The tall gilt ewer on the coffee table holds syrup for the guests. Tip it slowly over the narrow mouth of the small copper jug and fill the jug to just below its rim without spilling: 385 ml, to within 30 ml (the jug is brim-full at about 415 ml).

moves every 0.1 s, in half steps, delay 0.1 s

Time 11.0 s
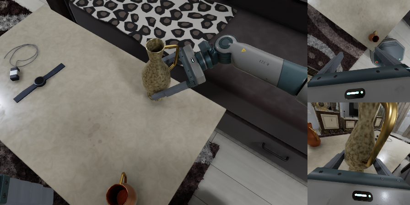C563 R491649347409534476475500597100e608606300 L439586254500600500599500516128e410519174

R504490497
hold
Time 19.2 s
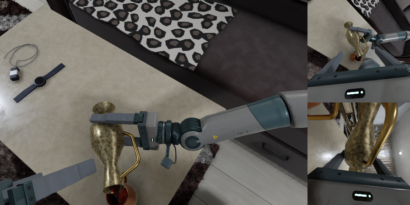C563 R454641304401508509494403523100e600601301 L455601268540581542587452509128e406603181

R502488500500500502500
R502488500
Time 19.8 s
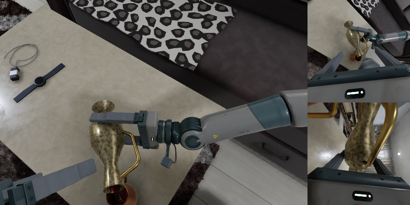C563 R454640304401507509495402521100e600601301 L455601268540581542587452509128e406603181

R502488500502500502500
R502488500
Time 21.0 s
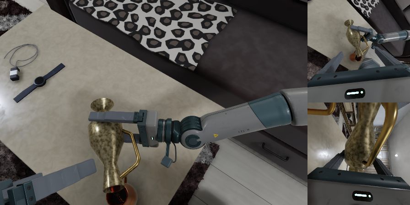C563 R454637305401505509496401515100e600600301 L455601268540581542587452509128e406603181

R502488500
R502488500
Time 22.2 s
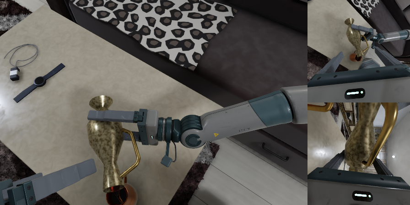C563 R454635305400503509498401511100e599598302 L455600268540581542587452509128e405603181

R502488500
R502488498502500502500
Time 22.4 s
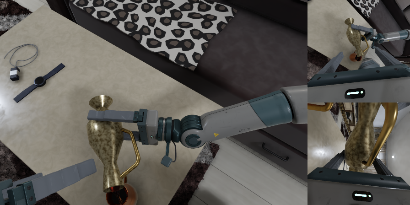C563 R454635305400503509498400510100e599598302 L455601268540581542587452509128e405603181

R502488498
R502488498
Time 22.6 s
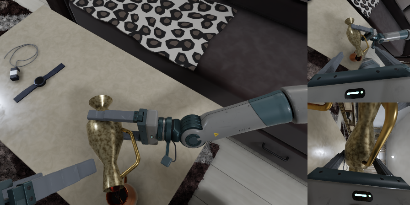C563 R454634305400503509498400509100e599598302 L455601268540581542587452509128e405603181

R502488498500500500500
R502488500502500500500
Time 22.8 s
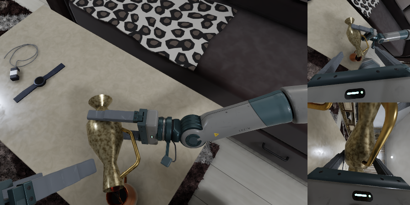C563 R454634305400502509498400508100e599598302 L455601268540581542587452509128e405603181

hold
R502490498502500502500
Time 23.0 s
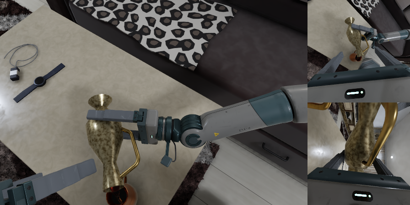C563 R454633305400503509498400508100e599597302 L455601268540581542587452509128e405603181

hold
hold
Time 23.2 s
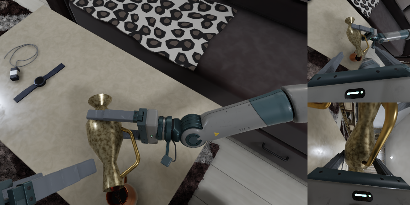C563 R454633305400502509498400506100e599597302 L455601268540581542587452509128e405603181

hold
hold
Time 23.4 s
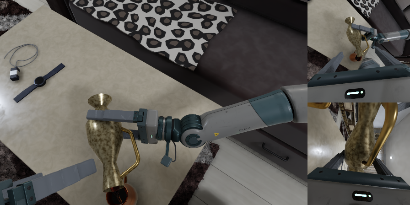C563 R454633305400502509499400506100e599597302 L455601268540581542587452509128e405603181

hold
hold
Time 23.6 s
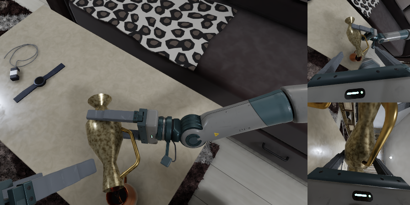C563 R454633305400502509499400506100e599597302 L455601268540581542587452509128e405603181

hold
hold
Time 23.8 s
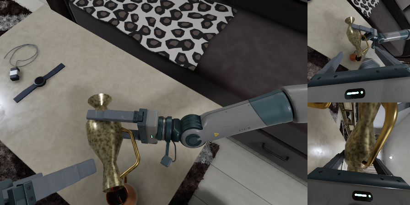C563 R454633305400502509499400506100e599597302 L455601268540581542587452509128e405603181

hold
hold
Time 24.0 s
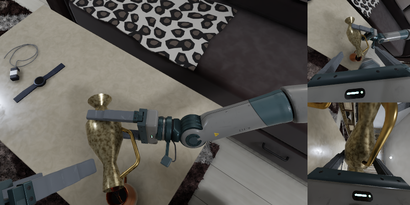C563 R454633305400502509499400506100e599597302 L455601268540581542587452509128e405603181

hold
hold
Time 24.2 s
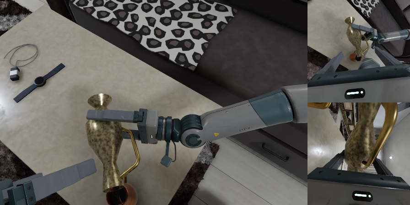C563 R454633305400502509499400506100e599597302 L455601268540581542587452509128e405603181

R502492500500500500500
R500492500502500500500
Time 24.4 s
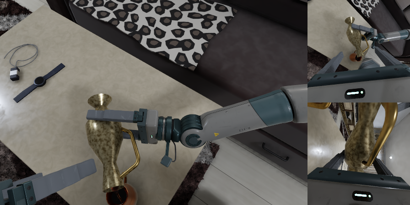C563 R454633305400502509499400506100e599597302 L455601268540581542587452509128e405603181

R500490500
R502490498502500502500
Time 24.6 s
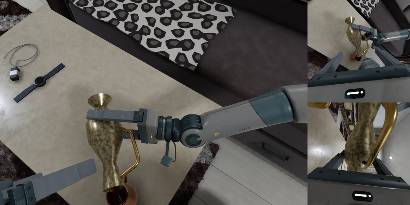C563 R454633305400502509499400505100e599597302 L455601268540581542587452509128e405603181

R502488498
R504488497502500502500
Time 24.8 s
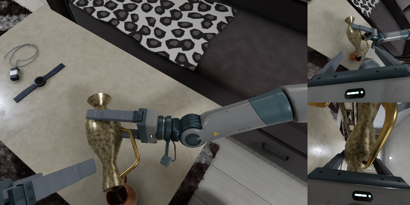C563 R454632305400501509499400504100e599597302 L455601268540581542587452509128e405603181

hold
R502490498
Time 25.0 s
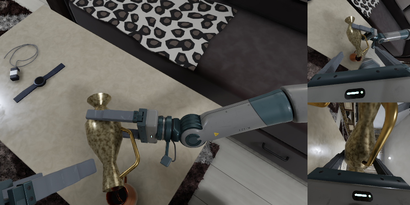C563 R454632305400501509499400503100e599597302 L455601268540581542587452509128e405603181

R502490498502500502500
R502488498
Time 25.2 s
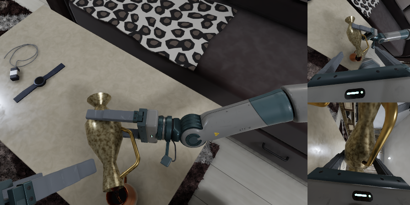C563 R454632305400501509499400503100e599597302 L455601268540581542587452509128e405603181

hold
R502488498502500500500
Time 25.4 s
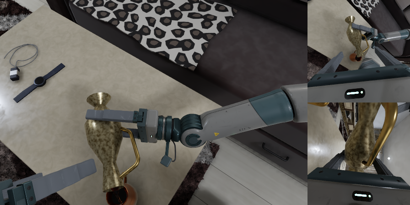C563 R454631305400500509500400502100e599597302 L455601268540581542587452509128e405603181

hold
R502488498502500502500
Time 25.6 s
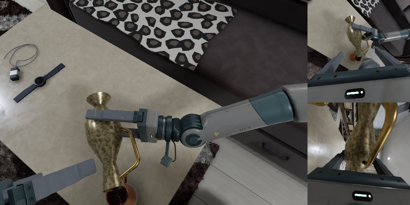C563 R454631305400500509500400501100e599597302 L455601268540581542587452509128e405603181

hold
R504490497502500502500 L502498500
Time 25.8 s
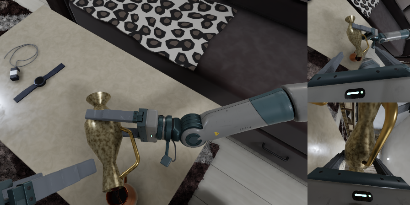C563 R454630305400500509500400500100e599596302 L455601268540581542587452509128e405603181

R504490497
R504488497502500500500
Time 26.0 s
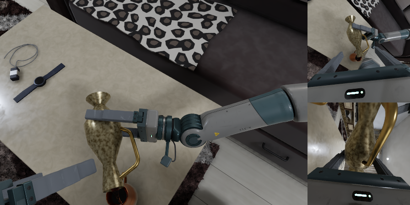C563 R454630305400499509501400499100e599596302 L455601268540581542587452509128e405603181

hold
R502490498502500502500
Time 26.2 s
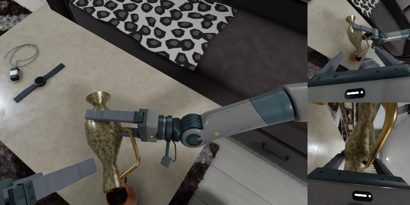C563 R454630305400499509500400499100e599596303 L455601268540581542587452509128e405603181

R502490498
R502490498502500502500
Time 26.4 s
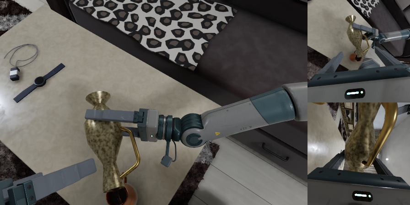C563 R454629305400499509501400498100e599596303 L455601268540581542587452509128e405603181

R502490498
hold
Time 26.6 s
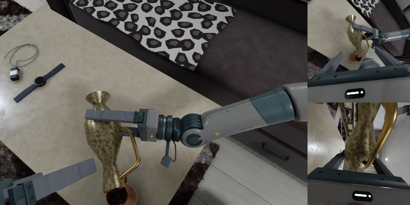C563 R454629305400499509501400497100e599596303 L455601268540581542587452509128e405603181

R502492498
hold
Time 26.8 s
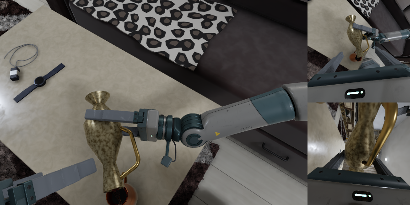C563 R454629305400498509501400496100e599596303 L455601268540581542587452509128e405603181

hold
hold
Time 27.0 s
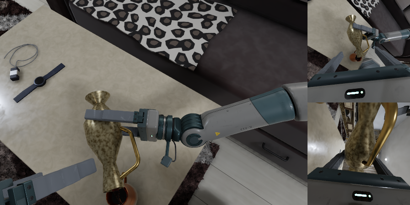C563 R454629305400498509501400496100e599595303 L455601268540581542587452509128e405603181

hold
hold
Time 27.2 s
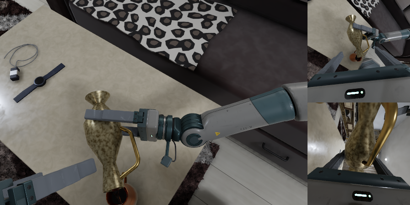C563 R454628305400498509501400496100e599595303 L455601268540581542587452509128e405603181

hold
hold
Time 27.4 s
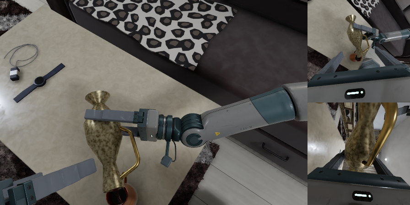C563 R454628305400498509501400496100e599595303 L455601268540581542587452509128e405603181

hold
hold
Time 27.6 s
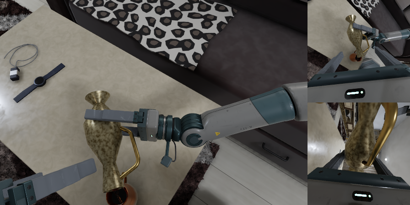C563 R454628305400498509501400496100e599595303 L455601268540581542587452509128e405603181

hold
hold
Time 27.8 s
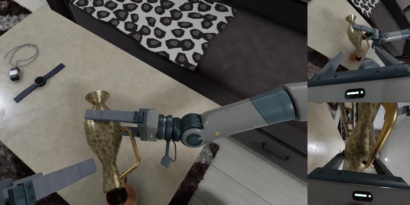C563 R454628305400498509501400497100e599595303 L455601268540581542587452509128e405603181

R502494498500502500500
R501492496502502500500
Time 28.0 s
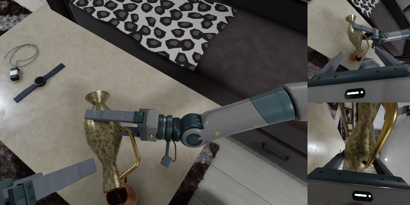C563 R454628305400498509501400497100e599595303 L455601268540581542587452509128e405603181

R501490496502500502500
R501490496502500502500
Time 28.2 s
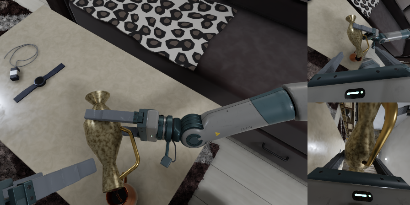C563 R454628305401498510501400495100e599595303 L455601268540581542587452509128e405603181

R502490498
R504490497502500502500
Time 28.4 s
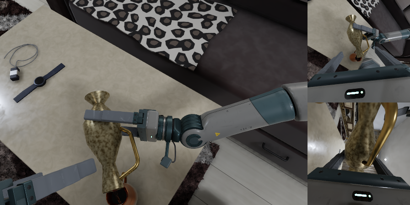C563 R454628304401498510502400495100e599595303 L455601268540581542587452509128e405603181

R504488497
R504488497502500500500
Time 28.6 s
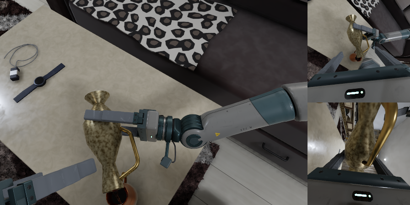C563 R454628304401497510502400494100e599595303 L455601268540581542587452509128e405603181

R502488498502500500500
hold
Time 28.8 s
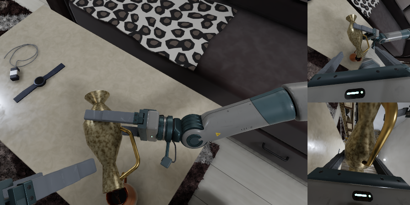C563 R454627304401497510502400493100e599594303 L455601268540581542587452509128e405603181

R501492496502500502500
R501490496
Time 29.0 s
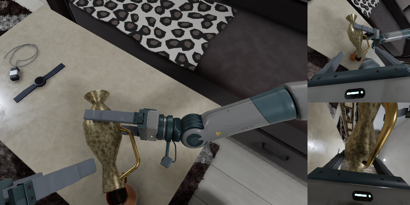C563 R454627304401497510502400492100e599594303 L455601268540581542587452509128e405603181

R501490496502500502500
R502490498
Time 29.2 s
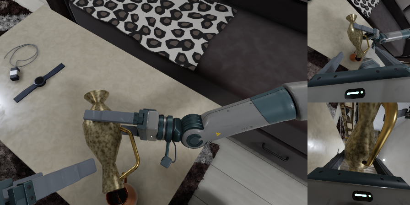C563 R454626304401497510502400491100e599594303 L455601268540581542587452509128e405603181

R504490497502500500500
R504490497
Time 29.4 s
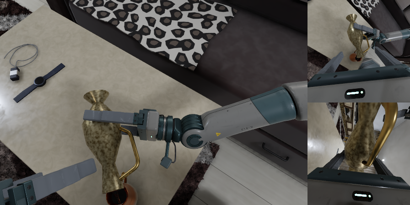C563 R454626304401496510503400491100e599594303 L455601268540581542587452509128e405603181

hold
R502492498500500502500
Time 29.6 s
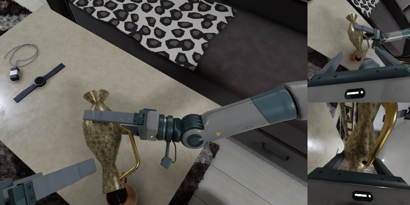C563 R454626304401497510502401490100e599594303 L455601268540581542587452509128e405603181

hold
hold
